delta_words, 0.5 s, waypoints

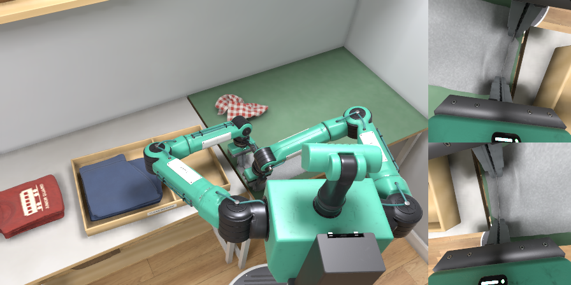R 195 1368 932, -13 98 14, 89 6 45, 3. L 156 1370 1035, 8 98 -16, -90 1 -44, 2. Base. Camera 2166, 2 76 64, 100 -3 0

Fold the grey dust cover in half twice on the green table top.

R right 5 up 6 away 3 tipaway 1 tipright 2 close 1 L left 1 up 6 tipaway 0 open 1 B500500500
